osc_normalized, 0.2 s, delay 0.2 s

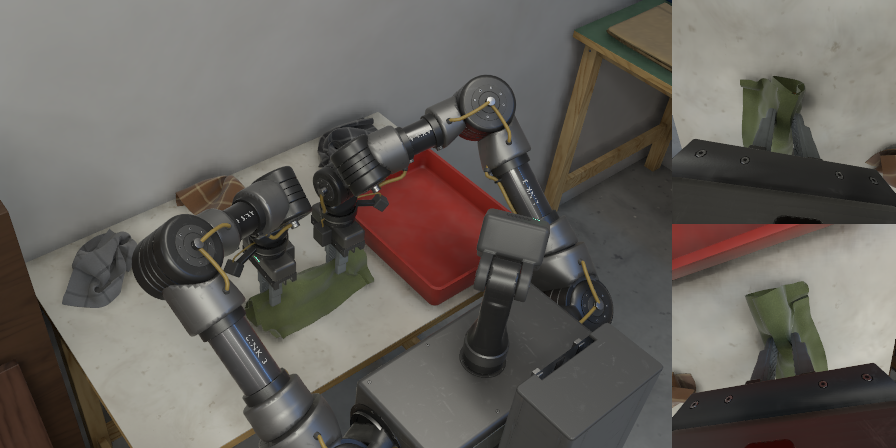R 461 -50 54, 0 0 -100, -100 6 0, 21. L 469 98 56, 0 0 -100, 100 -5 0, 24. Base. Camera -388 659 1212, 56 -46 -69, -61 -79 3

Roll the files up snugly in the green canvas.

[0.000, 0.000, 0.000, 0.000, 0.000, 0.000, 0.67, 0.000, 0.000, 0.000, 0.000, 0.000, 0.000, 0.62, 0.000, 0.000, 0.000]
